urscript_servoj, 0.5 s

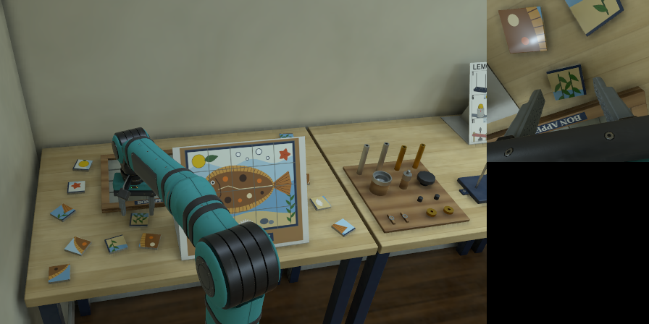R joints -26 -6 113 0 73 25, 527 228 45, 0 0 -100, -3 100 0, 66. Base. Camera -489 56 1010, 79 -9 -61, -6 -100 7
servoj([-0.4556, -0.1125, 1.9764, -0.0023, 1.2765, 0.4284])
rq_move(102)
set_base([0.000, 0.000, 0.0000])

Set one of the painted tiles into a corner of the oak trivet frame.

servoj([-0.4518, -0.1088, 1.9777, -0.0050, 1.2671, 0.4266])
set_base([0.000, 0.000, -0.0002])
